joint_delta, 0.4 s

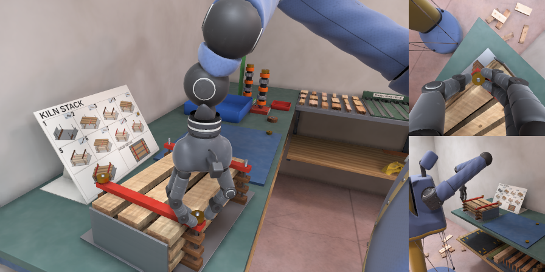R joints 118 -5 -97 115 -70 21 160, 468 253 1010, 1 0 -100, 62 78 0, 19, tips 0 -22 176, 15 18 177, -15 22 179. Torso joints 623. Base. Camera 193 617 1372, 55 -74 -39, -79 -61 5

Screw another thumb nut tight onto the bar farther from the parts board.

R500501500500499500502513t500494500i500511500m500505499 B500500500
